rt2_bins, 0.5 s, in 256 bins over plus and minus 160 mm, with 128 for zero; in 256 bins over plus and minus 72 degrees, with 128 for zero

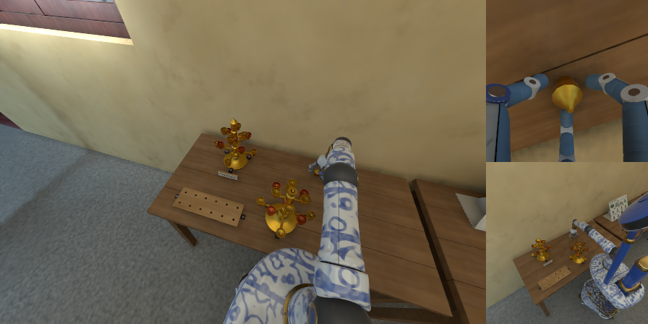R 718 58 28, 9 11 -99, 64 76 14, 52, tips 0 -35 147, 29 17 146, -30 17 146. Base. Camera 9 185 827, 57 28 -78, 44 -90 0

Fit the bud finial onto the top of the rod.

0 128 128 128 128 128 128 221 128 138 126 119 123 127 136 124 127 128 128 128
